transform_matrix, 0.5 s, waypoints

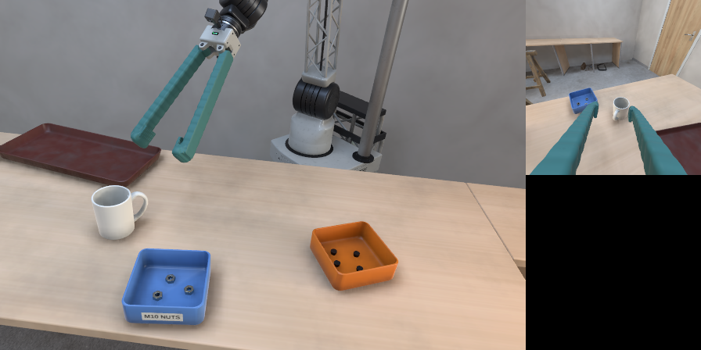R 864 273 182, 73 28 -63, 31 -95 -5, 100. Camera 1195 986 602, -56 -63 -54, -77 63 7
matrix: 0.611 0.315 0.726 0.864 0.158 -0.948 0.278 0.273 0.775 -0.055 -0.629 0.182; gripper: 0.100

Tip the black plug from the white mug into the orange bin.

matrix: 0.754 -0.128 0.644 0.910 -0.094 -0.992 -0.086 0.289 0.650 0.004 -0.760 0.127
